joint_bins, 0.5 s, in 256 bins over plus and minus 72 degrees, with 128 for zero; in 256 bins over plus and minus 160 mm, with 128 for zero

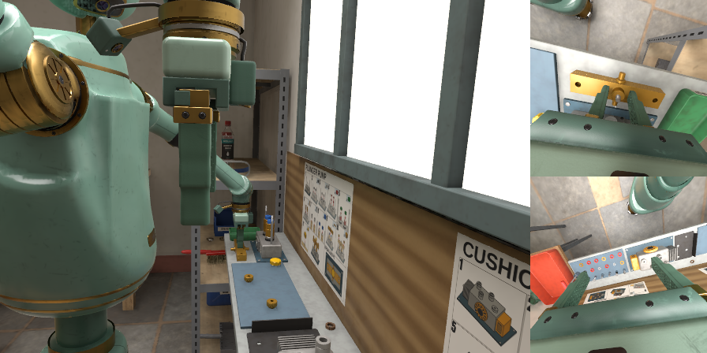R joints 17 136 -17 130 150 -76 40, 276 -401 414, 0 0 -100, 0 100 0, 110. L joints 48 73 -85 78 100 -59 26, 348 530 30, 0 -1 -100, -5 100 -1, 34. Torso joints 436. Base. Camera 299 -715 480, 11 98 -16, 99 -10 3

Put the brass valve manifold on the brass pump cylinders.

128 128 127 128 128 128 128 255 129 130 129 132 128 126 130 0 128 128 128 128
